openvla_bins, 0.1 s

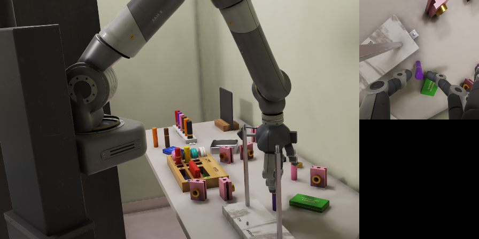R 275 176 1263, 10 95 29, 44 -30 85, 34, tips 0 -29 176, 30 124 157, 0 27 178, -30 122 159. Base. Camera 593, -8 -97 -24

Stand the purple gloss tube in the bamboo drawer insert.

128 128 128 128 128 128 57 128 128 128 128 128 128 128 128 128 128 128 128 128 128 128
